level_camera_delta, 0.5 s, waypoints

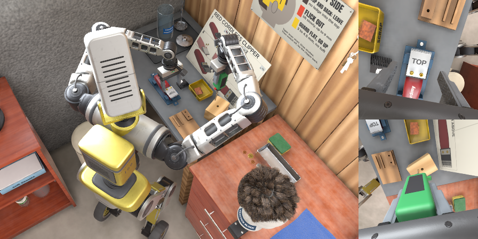R 236 1113 902, 0 100 -1, 83 0 55, 42. L 33 1288 993, 8 99 -13, -83 0 -55, 76. Base. Camera 1383, 5 85 53, 100 -5 0

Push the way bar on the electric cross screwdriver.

R398517555500500500490 L478455543446499464500 B500500500
